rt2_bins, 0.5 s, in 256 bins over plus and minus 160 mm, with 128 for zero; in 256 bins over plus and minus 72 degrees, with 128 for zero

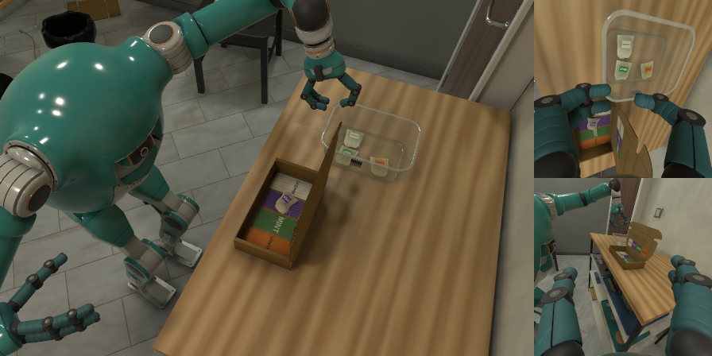R 328 -346 176, 38 92 -7, 90 -34 28, 126, tips 0 -75 146, 12 74 147, -12 74 147. L 540 268 154, 35 3 -93, 93 13 35, 28, tips 0 23 129, 12 -22 131, -12 -22 130. Base. Camera 717 -402 818, -27 51 -82, 88 47 1

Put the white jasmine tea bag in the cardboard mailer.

0 128 128 128 128 128 128 0 128 128 128 128 128 128 128 128 128 172 172 99 129 134 130 209 128 127 127 128 130 127 128 130 127 128 128 128
